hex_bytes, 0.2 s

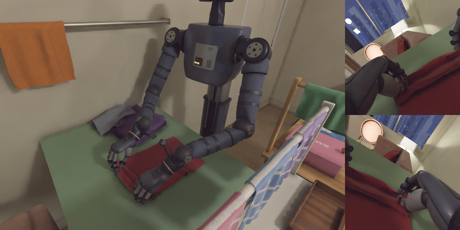R -218 616 553, -18 91 -37, -71 -38 -60, 4, tips 17 42 121, 21 60 124, 4 61 124, -13 58 122, -28 60 109. L -105 615 425, -40 91 -11, 71 38 59, 3, tips 16 -42 121, 21 -60 125, 4 -60 125, -12 -58 122, -28 -60 110. Base. Camera 1441, 1 53 85, 100 -3 0

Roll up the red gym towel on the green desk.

8067EB7F074F8077E2FFF8038118017F77EC8037FF7EA80E8008008007FE7EF80080B80E7F38A380D818FFF8037E28007F68128028008008008008118007FE811800800800800
